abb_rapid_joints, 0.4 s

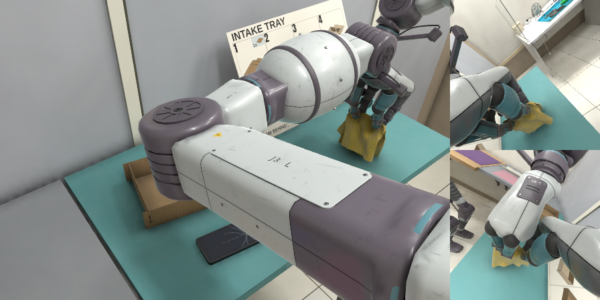R joints -26 121 19 106 -29 42 96, 581 -352 120, -10 0 -100, 14 99 -2, 0, tips 22 57 152, 24 77 154, 9 56 78. L joints 99 4 -90 98 73 -54 -6, 522 -346 120, 10 -2 -100, 14 99 0, 0, tips 22 -48 153, 25 -67 156, 9 -56 79. Torso joints 467. Base. Camera 164 459 710, 58 -50 -65, -66 -75 -1
T_ROB_R: MoveAbsJ [-26.1,120.9,19.3,105.8,-29.0,42.4,95.9], vmax, fine, tool0;
T_ROB_R: g_MoveTo 0.0;
T_ROB_R: Set_thumb [22.1,56.6,152.0];
T_ROB_R: Set_index [23.6,77.4,153.9];
T_ROB_R: Set_middle [9.0,55.9,78.4];
T_ROB_L: MoveAbsJ [99.2,4.4,-89.8,97.7,72.9,-53.6,-6.1], vmax, fine, tool0;
T_ROB_L: g_MoveTo 0.0;
T_ROB_L: Set_thumb [21.5,-47.9,153.2];
T_ROB_L: Set_index [24.5,-67.0,155.7];
T_ROB_L: Set_middle [8.6,-55.6,78.8];
Set_torso [466.9];
Set_base [0.0,0.0,0.0];

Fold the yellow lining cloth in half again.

T_ROB_R: MoveAbsJ [-22.3,122.4,18.7,108.7,-28.8,42.2,99.4], vmax, fine, tool0;
T_ROB_R: g_MoveTo 0.3;
T_ROB_R: Set_thumb [23.2,69.5,147.0];
T_ROB_R: Set_index [25.2,65.0,150.8];
T_ROB_R: Set_middle [9.0,55.2,78.5];
T_ROB_L: MoveAbsJ [101.3,7.3,-88.4,102.0,74.9,-55.4,-4.9], vmax, fine, tool0;
T_ROB_L: Set_thumb [23.1,-64.4,147.2];
T_ROB_L: Set_index [27.6,-47.0,148.0];
T_ROB_L: Set_middle [8.6,-55.4,79.0];
Set_base [-0.1,0.0,0.0];
